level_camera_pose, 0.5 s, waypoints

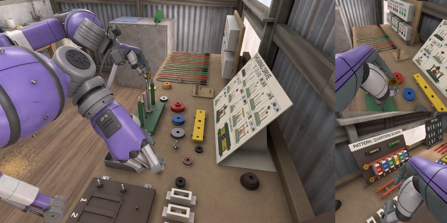R -19 290 264, 53 82 21, 37 0 -93, 25, tips 16 19 106, 16 74 108, 6 44 74, -10 40 66. L -77 289 649, 55 82 -16, -29 0 -96, 7, tips 15 -32 124, 16 -63 124, 6 -45 63, -10 -43 56. Base. Camera 529, 0 58 82, 100 0 0
R495573316553582521537500407025t500500500i500500500m500500500r500500500 L481572412555582484471500404007t500500500i500500500m500500500r500500500 B500500500

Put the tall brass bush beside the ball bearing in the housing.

Ri500499500 L475597417556582488480500402000t503483494i502516494
